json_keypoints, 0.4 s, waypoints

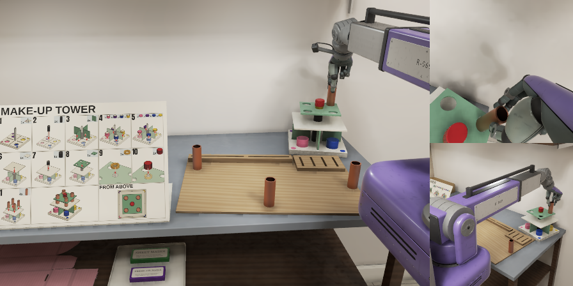R 813 -59 205, 0 -1 -100, 92 -38 0, 20, tips 15 28 122, 24 64 123, 6 64 122, -8 29 64, -17 31 56. Base. Camera -376 524 538, 91 -13 -39, -14 -99 -1
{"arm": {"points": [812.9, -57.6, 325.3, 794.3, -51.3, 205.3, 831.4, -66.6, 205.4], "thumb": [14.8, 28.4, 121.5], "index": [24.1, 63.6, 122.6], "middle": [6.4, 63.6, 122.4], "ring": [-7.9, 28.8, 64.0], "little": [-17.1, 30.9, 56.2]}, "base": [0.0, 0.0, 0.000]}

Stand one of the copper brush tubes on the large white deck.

{"arm": {"points": [812.3, -58.8, 322.2, 801.4, -54.4, 202.2, 824.1, -63.8, 202.3], "thumb": [16.1, 41.1, 117.4], "index": [22.7, 55.8, 120.7], "middle": [6.2, 57.5, 119.3], "ring": [-8.7, 28.3, 62.6], "little": [-16.1, 30.7, 58.4]}}
